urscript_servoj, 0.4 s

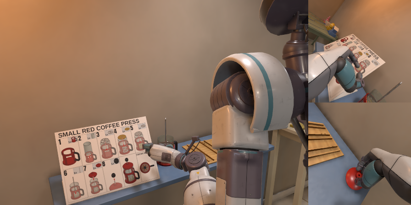R joints 59 38 -32 82 63 -66 -23, 815 -278 49, 0 0 -100, 76 65 0, 25, tips 21 35 153, 34 81 154, 9 80 154. L joints -9 12 -4 138 -62 -52 141, 504 331 168, 98 -1 -20, -4 -99 -15, 9, tips 24 -37 133, 26 -79 135, 9 -54 93. Torso joints 495. Base. Camera -525 583 699, 93 -23 -29, -25 -97 -3
servoj([1.0321, 0.6627, -0.5606, 1.4266, 1.0942, -1.1441, -0.4066]) # right
rq_move(201) # right
set_thumb([0.021, 0.035, 0.153]) # right
set_index([0.034, 0.081, 0.154]) # right
set_middle([0.009, 0.080, 0.154]) # right
servoj([-0.1484, 0.2178, -0.0778, 2.4072, -1.0851, -0.9135, 2.4631]) # left
rq_move(236) # left
set_thumb([0.024, -0.037, 0.133]) # left
set_index([0.026, -0.079, 0.135]) # left
set_middle([0.009, -0.054, 0.093]) # left
set_torso([0.495])
set_base([0.000, 0.000, 0.0000])

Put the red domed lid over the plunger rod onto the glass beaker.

servoj([1.0306, 0.6606, -0.5614, 1.4206, 1.0939, -1.1407, -0.4110]) # right
rq_move(215) # right
set_thumb([0.021, 0.036, 0.153]) # right
set_index([0.034, 0.074, 0.154]) # right
set_middle([0.009, 0.075, 0.154]) # right
servoj([-0.1464, 0.2176, -0.0786, 2.4070, -1.0846, -0.9143, 2.4610]) # left
rq_move(235) # left
set_base([0.000, 0.000, 0.0001])
